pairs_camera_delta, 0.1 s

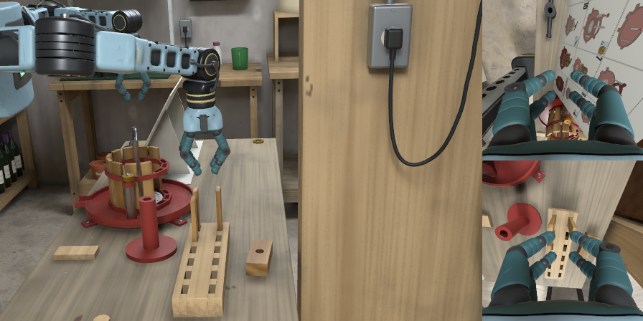R -76 11 1203, 4 94 34, 99 -8 11, 20, tips 19 -18 131, 19 18 131, -19 18 131, -19 -18 131. L -325 -197 1700, 3 94 33, 99 -8 15, 21, tips 18 19 131, 19 -18 131, -19 -19 131, -19 19 131. Base. Camera 596, -3 -94 -33

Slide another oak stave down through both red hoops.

R: position x=-22 y=+27 z=-47 rotation rx=-0.1 ry=+6.1 rz=+2.9 thumb thumb_x=+0 thumb_y=+1 thumb_z=+0 index index_x=+0 index_y=+0 index_z=+0 middle middle_x=+0 middle_y=+0 middle_z=+0 ring ring_x=+0 ring_y=+0 ring_z=+0 | L: position x=+0 y=+0 z=+0 rotation rx=+0.1 ry=+0.0 rz=+0.0 grip=+1 thumb thumb_x=+0 thumb_y=+0 thumb_z=+0 index index_x=+0 index_y=+0 index_z=+0 middle middle_x=+0 middle_y=+0 middle_z=+0 ring ring_x=+0 ring_y=+1 ring_z=+0 | base forward=+0 left=+0 turn_left=+0.0
